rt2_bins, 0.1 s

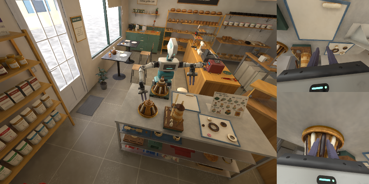R 703 -454 68, 61 18 -77, -34 94 -5, 32. L 591 204 290, 59 -2 -81, 4 100 0, 31. Base. Camera 1853 -672 1202, -77 8 -64, 6 100 5

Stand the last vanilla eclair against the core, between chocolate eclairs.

0 120 129 140 129 131 133 192 124 133 117 127 143 145 179 128 128 128
